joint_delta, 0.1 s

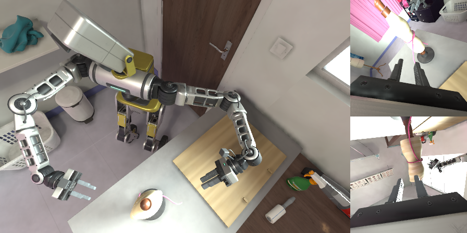R joints 98 16 -130 66 -133 -55 54, 546 69 1055, 0 100 -4, -100 0 0, 30. L joints 103 109 -89 91 -39 73 -120, 367 490 1122, 64 -61 -47, -67 -13 -73, 30. Torso joints 418. Base. Camera 489 351 1827, -45 -8 -89, -32 94 8

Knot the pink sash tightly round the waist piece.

done
